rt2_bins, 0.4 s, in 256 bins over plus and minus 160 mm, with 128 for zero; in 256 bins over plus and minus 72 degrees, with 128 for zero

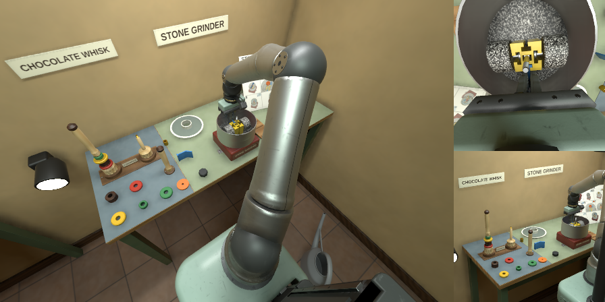R 521 -267 125, 0 0 -100, 0 100 0, 4. Camera -4 108 699, 52 -35 -78, -55 -83 0

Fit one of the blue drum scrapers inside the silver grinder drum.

0 128 128 125 128 128 128 255
